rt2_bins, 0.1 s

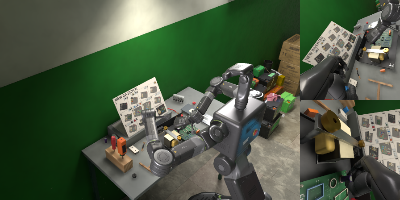R 408 -11 60, 31 -32 -89, 76 65 2, 3, tips 14 34 123, 16 60 126, 6 45 63, -10 43 56, -22 42 51. L 367 300 270, 0 0 -100, -70 71 0, 27, tips 16 -18 107, 16 -76 107, 6 -43 74, -10 -40 66, -21 -39 60. Base. Camera -526 1189 1375, 58 -57 -57, -70 -71 -1

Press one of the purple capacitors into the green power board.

0 127 128 126 128 128 128 255 129 127 129 128 127 127 128 128 128 128 128 128 128 128 128 128 128 128 128 128 128 184 128 128 128 128 128 128 128 128 128 128 128 128 128 128 128 128 128 128
